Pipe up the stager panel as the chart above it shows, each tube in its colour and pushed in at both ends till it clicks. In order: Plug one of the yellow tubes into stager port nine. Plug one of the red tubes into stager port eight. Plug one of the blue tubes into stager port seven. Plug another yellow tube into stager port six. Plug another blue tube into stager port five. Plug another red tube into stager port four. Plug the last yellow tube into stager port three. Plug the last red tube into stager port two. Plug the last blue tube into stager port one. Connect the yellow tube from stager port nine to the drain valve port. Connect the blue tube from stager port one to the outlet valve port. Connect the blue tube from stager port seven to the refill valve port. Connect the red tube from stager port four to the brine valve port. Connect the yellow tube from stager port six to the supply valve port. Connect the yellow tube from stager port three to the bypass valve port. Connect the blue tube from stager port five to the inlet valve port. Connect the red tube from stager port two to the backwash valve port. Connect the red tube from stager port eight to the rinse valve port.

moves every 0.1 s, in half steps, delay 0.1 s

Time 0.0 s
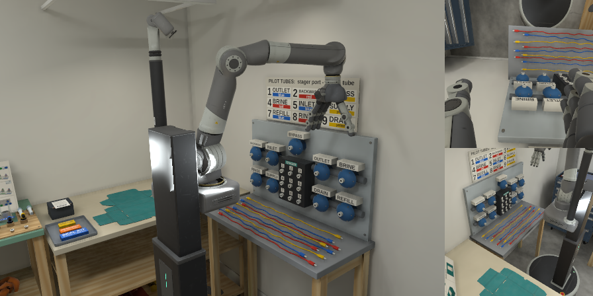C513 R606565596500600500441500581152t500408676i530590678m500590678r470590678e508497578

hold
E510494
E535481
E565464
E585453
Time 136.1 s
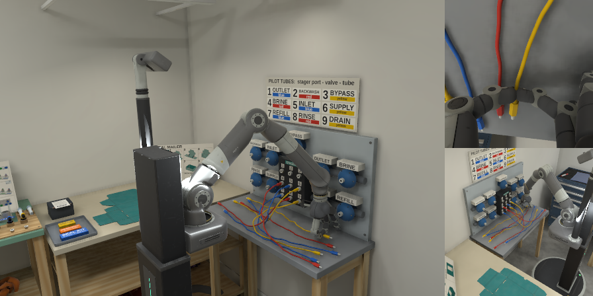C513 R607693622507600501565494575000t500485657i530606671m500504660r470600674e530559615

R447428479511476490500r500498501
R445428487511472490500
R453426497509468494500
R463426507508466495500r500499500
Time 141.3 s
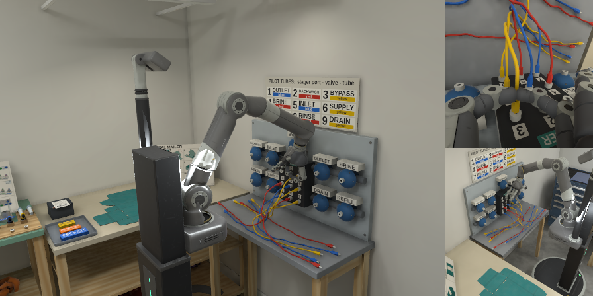C513 R581640667487594532445466576000t500485658i530603673m500506661r470594676e510539600

R514504511m500477484
R514508511
hold
hold
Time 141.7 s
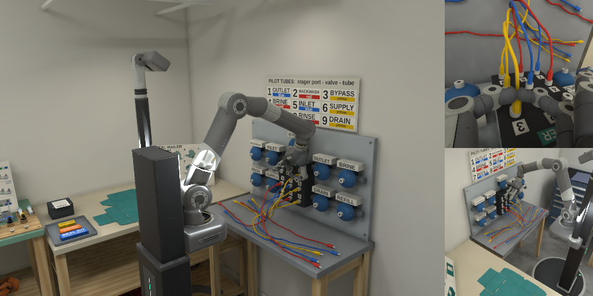C513 R581639667487594532445466576000t500486657i530603673m500505661r470594676e510540600

hold
hold
hold
hold
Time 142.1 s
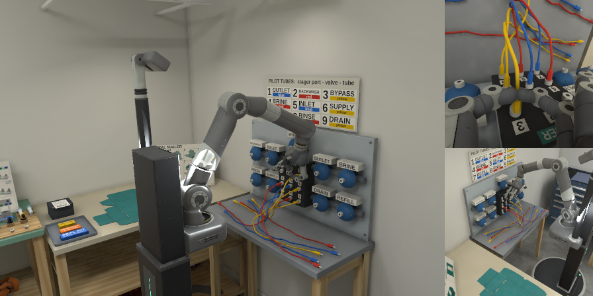C513 R581639667487594532445466576000t500486657i530603673m500505660r470594676e510540600

R496506500
R481506488
R474504484
R472498480t500511493i500504497m500482488r500499500
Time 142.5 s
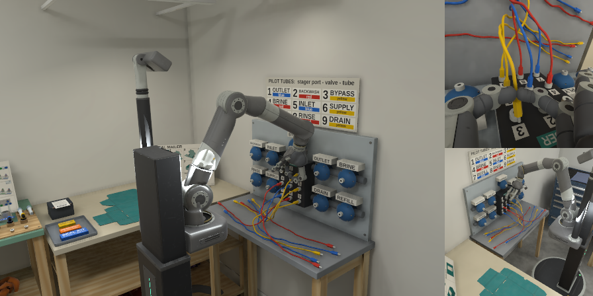C513 R578640665487594532445466576000t500484659i530603673m500505661r470594676e507538598

R474498481m500483489
R478500486m500482488
R477504502502498501500t500512493r500501500
R478506517i500506496m500481488
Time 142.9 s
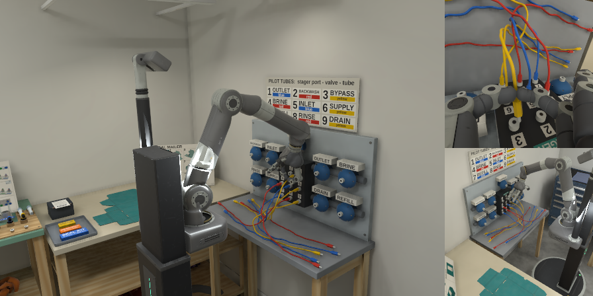C513 R573640663487594533444466576000t500484659i530601674m500506661r470593676e503535596

R486506515499500502500
R494502506499500502500m500481487
Rt500513492m500480487
Rm500480486
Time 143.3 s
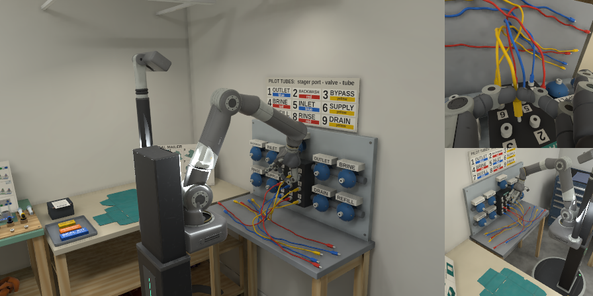C513 R571641664486594532444466576000t500484659i530602674m500506661r470594676e502535597

hold
R503500499t500514491m500479485
R512500496494500501500
R521500492489502503500m500478485
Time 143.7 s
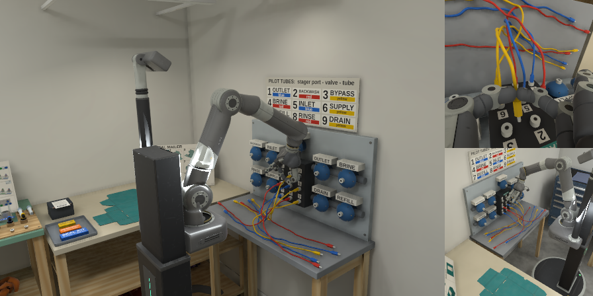C513 R571641664486594532444466576000t500484659i530602674m500505661r470594676e502536597

R523500493487502502500t500515491
R520500494490502501500m500478484
R515500495493502500500
R511500497494500501500m500477484
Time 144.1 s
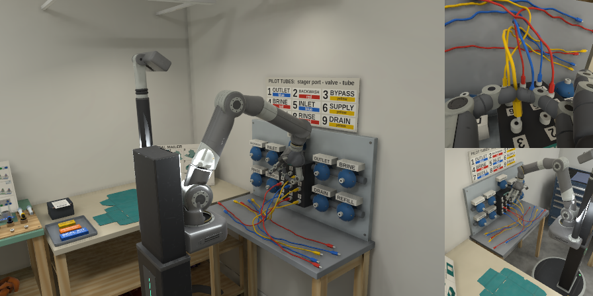C513 R576641662485596524446471579000t500484659i530602674m500505661r470594676e506538599

R508504503
R509508508e508506514
R508510510
R508508510t500515490
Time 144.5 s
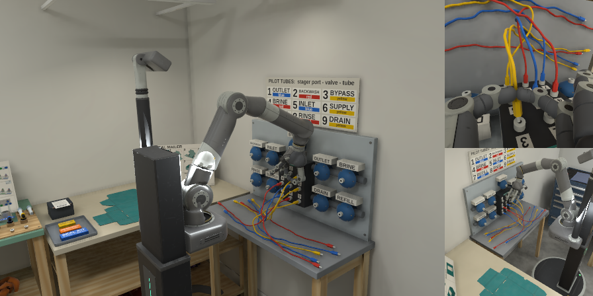C513 R578642663485596523446473580000t500484659i530602674m500505661r470594676e509539602

R507500507
R506488506
R503478507
R504474505
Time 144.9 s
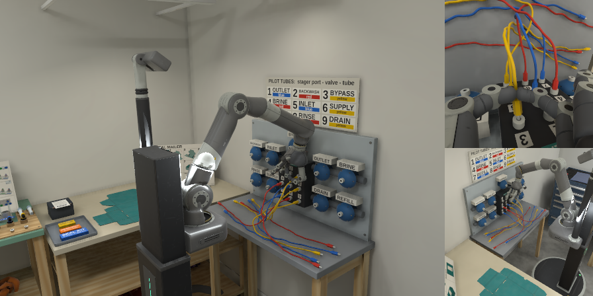C513 R579641665484596522446473580000t500484659i530602674m500505661r470594676e510540603

R507484504
R509494505
R513500510
R516500512
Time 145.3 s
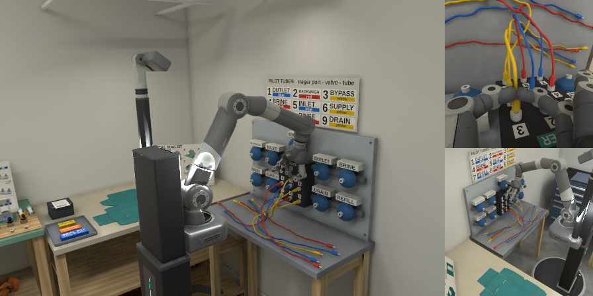C513 R580639666484596523446473580000t500484659i530602674m500505661r470594676e510540603

R519500512
R519502512
hold
hold
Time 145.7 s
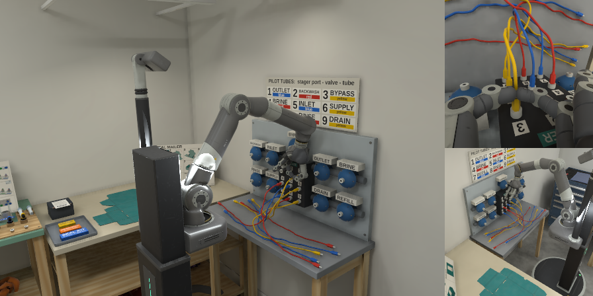C513 R581639667484596522446473580000t500484659i530602674m500505661r470594676e512541604

R501498498m500478484r500501500
R489496491t500511493m500486489r500508496
R493498493t500502496i500512492m500501495r500517491
Rt500496498i500518487m500511498r500522486
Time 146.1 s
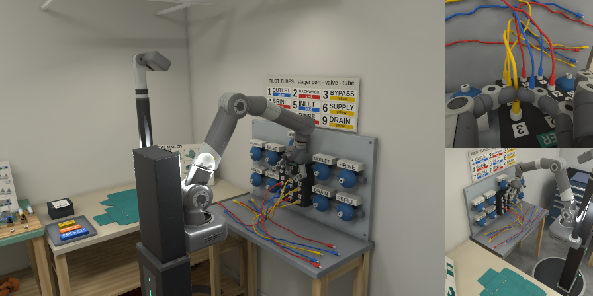C513 R580639666485596523446473580000t500484659i530602674m500506661r470598675e510540603

Rt500495499i500518487m500513499r500516490
Rm500512501r500515488
Rm500506501r500510492
Rt500499500i500505496m500501500
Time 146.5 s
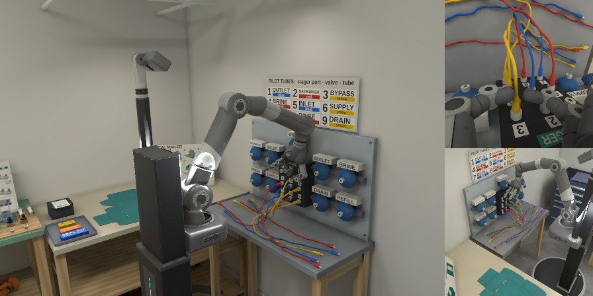C513 R580639665485596523446473580015t500480658i530620661m500519660r470621660e510540603

R499496497i500505496
R496474491
R495454481
R498454468501504498500
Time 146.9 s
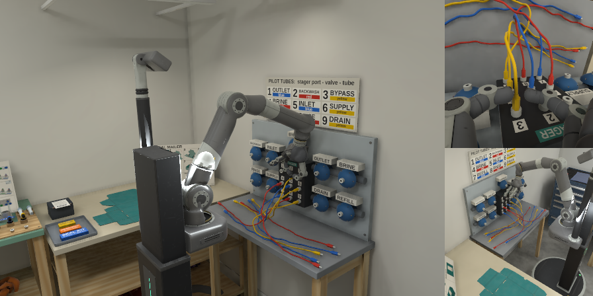C513 R579635664485596523446473580015t500480658i530624658m500518660r470625657e509539602

R503468457501510498500
R513496437499518497500
R521522421500526496500
R528536414501530494500
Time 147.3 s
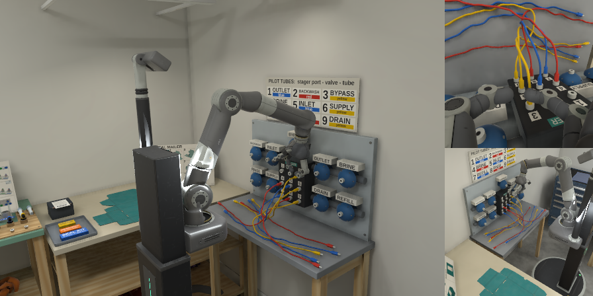C513 R582632650491596525456474586015t500480658i530625657m500518660r470625657e502535595

R530542413498534492500
R531548416495534492500
R531554420494532491500
R529564426492532490500
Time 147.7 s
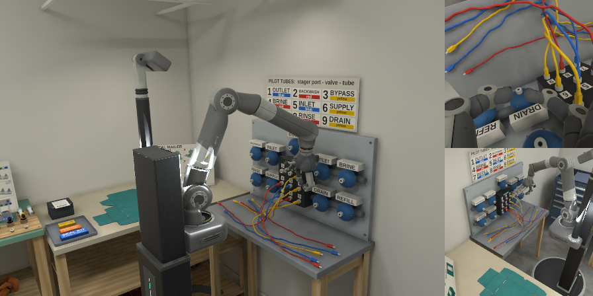C513 R588641633501597524476477594015t500479658i530625657m500518660r470625657e500534592

R528570432489532491500
R525576440488532493500
R523580444487530494500
R522580445486528496500
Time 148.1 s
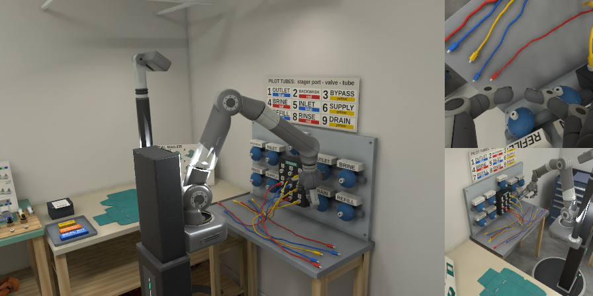C513 R595660616512598514502486599015t500479658i530625657m500518660r470625657e506536593

R522576453486526496500
R518562464489522495500
R511542474490516496500
R504520486
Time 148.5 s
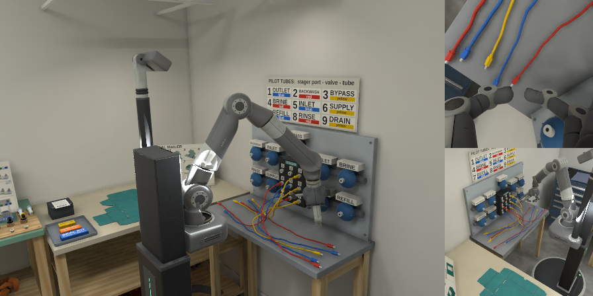C513 R599673607515599503519494598015t500479658i530625657m500518660r470625657e514541597

hold
hold
hold
R502524508499506502500
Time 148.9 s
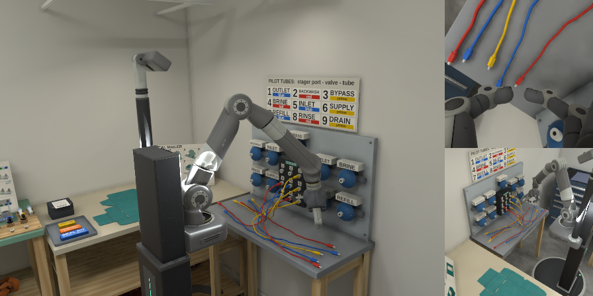C513 R599674607516599502519495598015t500479658i530625657m500518660r470625657e514541598

R503548511500514504500
R504566517501518506500
R506572518503520507500e548540532
R518560516504520509500
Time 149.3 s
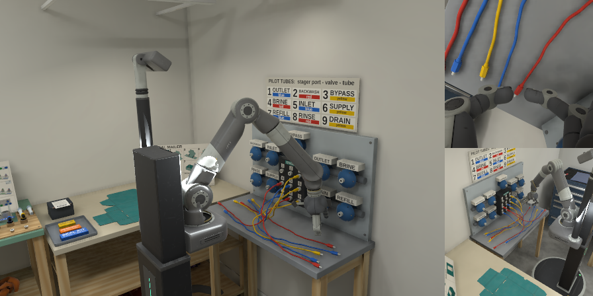C513 R600687610511599501532495595015t500479658i530625657m500518660r470625657e523548604

R534546514504518509500
R532542508503514507500
R523544505502508504500
R511538502
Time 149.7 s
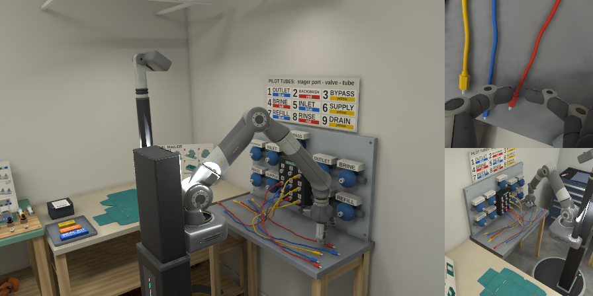C513 R606697612506600502542496591015t500479658i530625657m500518660r470625657e532556607

R503528499
R500514500
Rt500500501
hold
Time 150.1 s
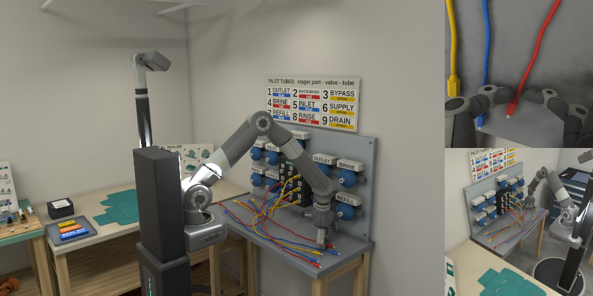C513 R607701612505600502543496590015t500480657i530625657m500518660r470625657e536560607

hold
Rt500504501m500495500
R502504501
hold
Rt500503501m500495500
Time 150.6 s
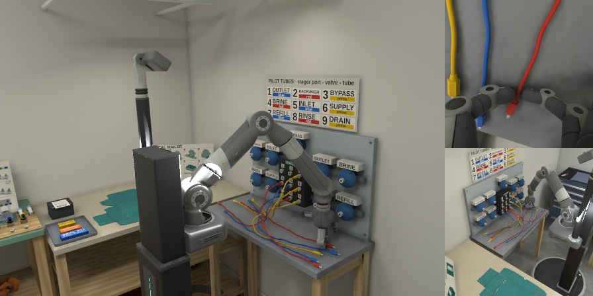C513 R607701612506600502543496590008t500483657i530625657m500514660r470625657e536560607

Rm500496500
Rt500502501m500496500
Rt500503501m500495500
Rm500495500
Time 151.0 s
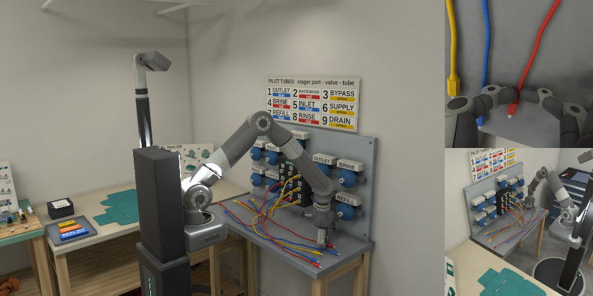C513 R607701612506600502543496590003t500485657i530625657m500511660r470625657e536560607

R499506502t500504501m500495500
Rt500499500m500498499
R499508502500500500500t500505498i500497503m500491495r500497503
Rt500510494i500493506m500483489r500493506
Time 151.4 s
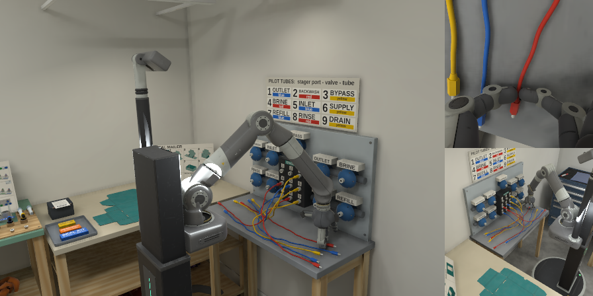C513 R607701612506600502543496590001t500485657i530624657m500510660r470624657e536560607

Rt500513493i500493506m500479486
R499506502i500492506r500492506
Ri500492506m500482488r500492506
Ri500492506r500492506
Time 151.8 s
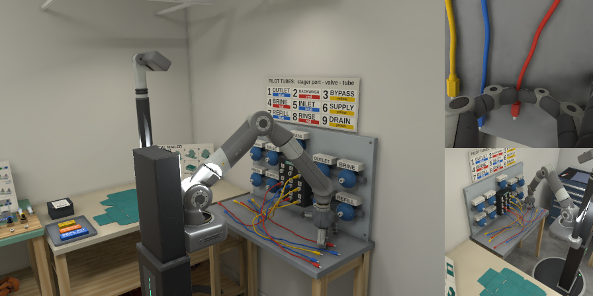C513 R607701612506600502543496590000t500488656i530617664m500507659r470615665e536560607

Ri500492506r500492505
Rt500511494i500492505r500492505
Ri500492505m500482488r500492505
Ri500492505r500492505
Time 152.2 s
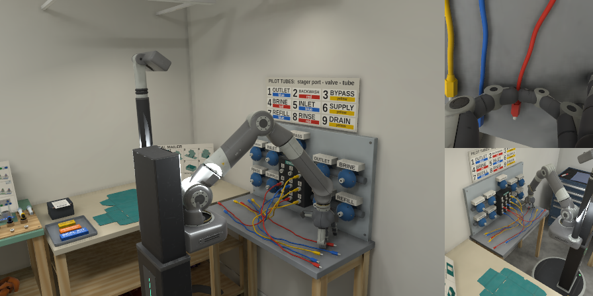C513 R607701612506600503543494590000t500488656i530613666m500507659r470610668e536560606

Ri500492505r500492505
R498496496i500492505r500492505
R498474496i500492505r500492505
R491448499497498501500i500492505r500493504
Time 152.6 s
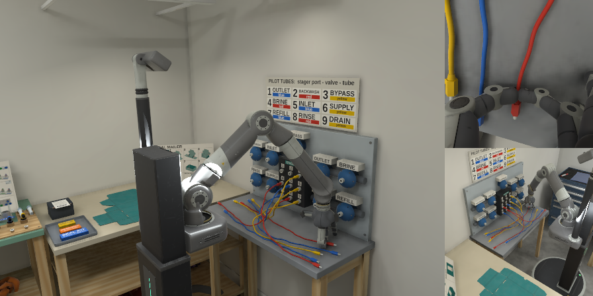C513 R607700612506600504543494590000t500488656i530608669m500507659r470605672e536559606

R476428504499492497500t500511494i500492505r500496502
R459420510503484495500i500492504r500497501
R448418515506478494500r500497501
R443418516506474494500m500481488r500497501
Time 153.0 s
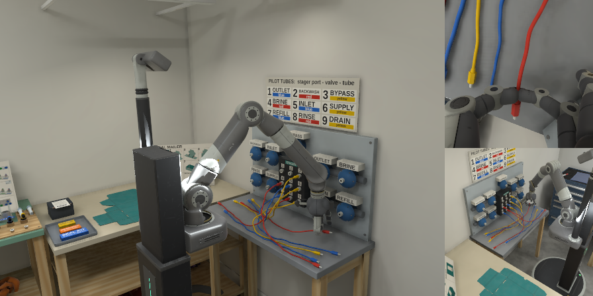C513 R601684614509599506535491593000t500488656i530599675m500507659r470599675e525549603

R445416517503474495500i500497501r500496501
R448414520502474497500r500497501
R453412523502472497500
R455412526501472498500t500512493
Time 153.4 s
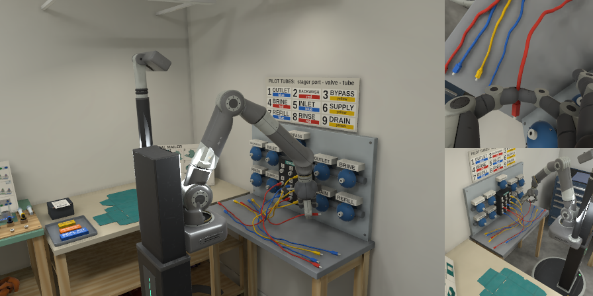C513 R588662619513598511512487598000t500488657i530595676m500507659r470595676e502535594

R457414532499472497500
R458418537497470498500
R456422548495468497500
R456432560493466496500
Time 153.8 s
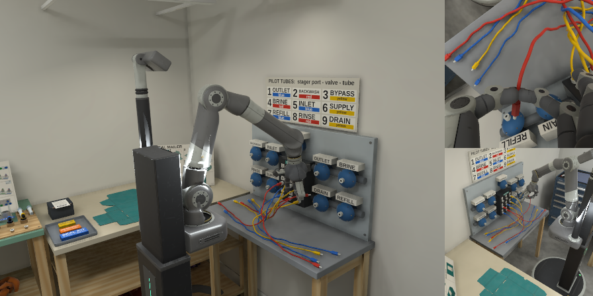C513 R578644627514598513488489599000t500488657i530595676m500507659r470595676e486530589

R454450570489466495500
R454466578487468494500
R456482586487468494500
R458496591487468494500
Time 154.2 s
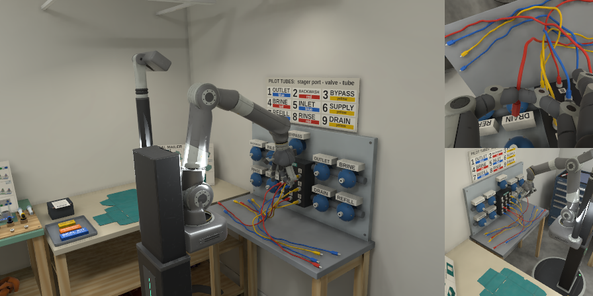C513 R568636644516598507463499593000t500488657i530595676m500507659r470595676e481529589

R463510594485470493500
R472518595486474492500
R485526592487478490500
R500528580491482492500
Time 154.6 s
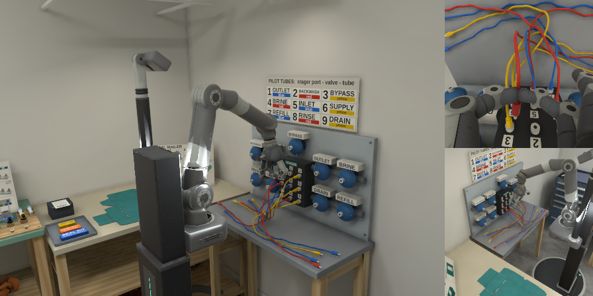C513 R562639665522598500445512583000t500488657i530595676m500507659r470595676e486531598

R517524555495490497500
R523514528
R514506508
R503500502
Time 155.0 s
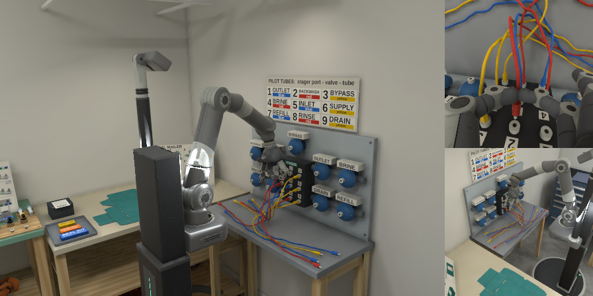C513 R565643673523597498442515580000t500488657i530595676m500507659r470595676e492534605

R500498500501498498500
hold
hold
hold
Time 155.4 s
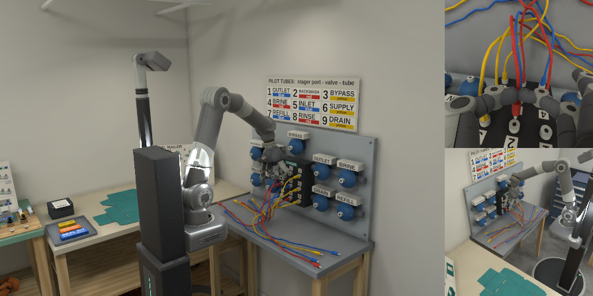C513 R565643673524597499441515579000t500488657i530595676m500507659r470595676e492534605

hold
hold
hold
hold
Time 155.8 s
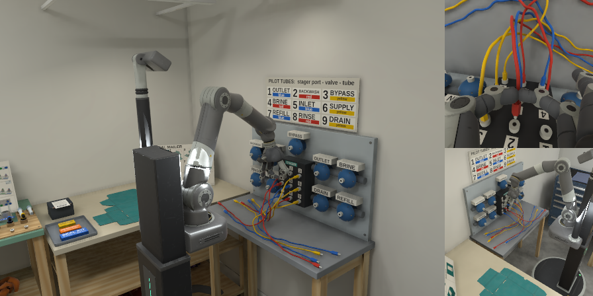C513 R565643673524597499441515579000t500488657i530595676m500507659r470595676e492534605

hold
hold
R507498504
R514494508
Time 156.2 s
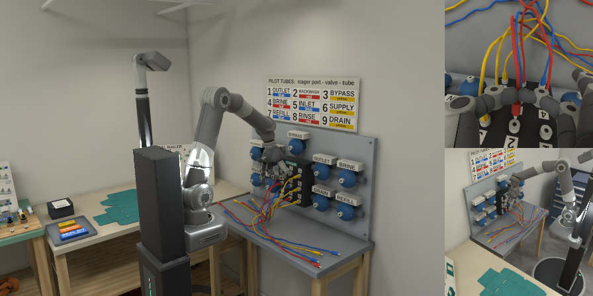C513 R565643673524597499441515579000t500488657i530595676m500507659r470595676e492534605

R514494508
R509496508
R507500507
R509504505
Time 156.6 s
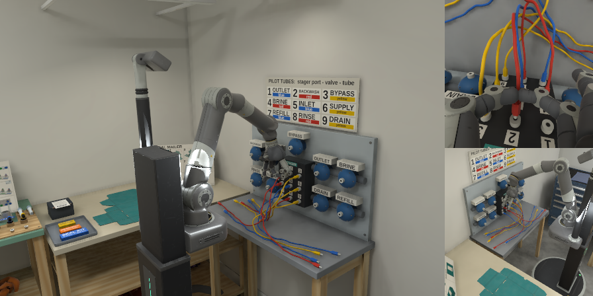C513 R568642675523597499441515579000t500488657i530595676m500507659r470595676e494535607

R510506504
R507504504
R507498504
R507494504
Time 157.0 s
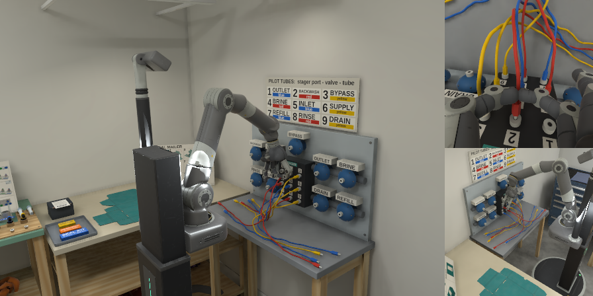C513 R570643676523597499441515579000t500488657i530595676m500507659r470595676e495536608

R505488503
R506486506
R509492508
R513498510
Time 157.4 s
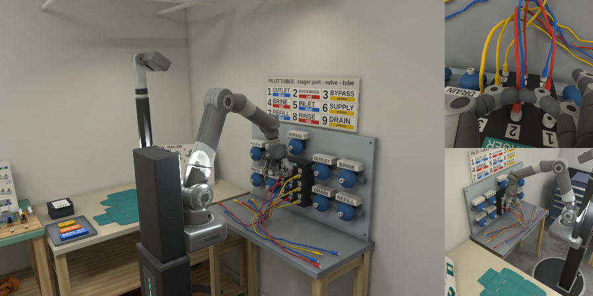C513 R571640677524597499441515580000t500488657i530595676m500507659r470595676e495536608

R515500509
R519498512
R520500513
R519504514
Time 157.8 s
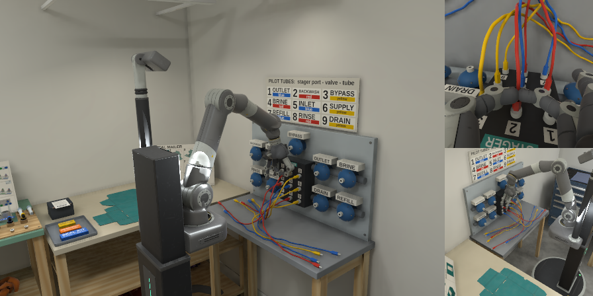C513 R572640678523597499441515580000t500488657i530595676m500507659r470595676e497536609

hold
hold
hold
hold
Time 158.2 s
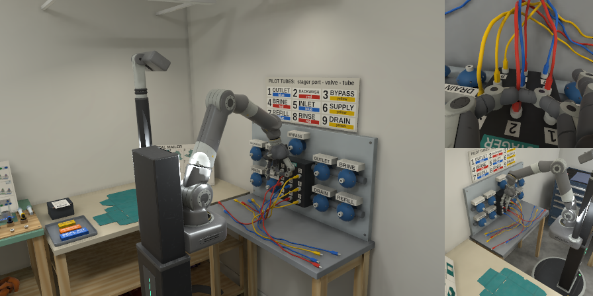C513 R573641678523597499442515580000t500488657i530595676m500507659r470595676e498537610

hold
hold
R502498501
R493496493t500507496i500507496m500488492r500508496
